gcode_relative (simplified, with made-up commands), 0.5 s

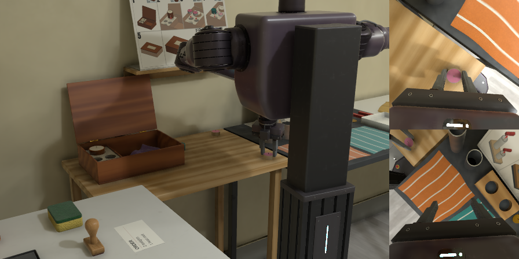R 410 -421 963, 9 19 -98, 90 -43 0, 81. L 362 -138 825, 13 -16 -98, -77 -64 0, 37. Camera -1015 701 1426, 89 -35 -30, -37 -93 -1

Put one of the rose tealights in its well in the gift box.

T2 G91 G1 X4.6 Y29.4 Z58.8 A0.0 B0.0 C-0.2 S34.7
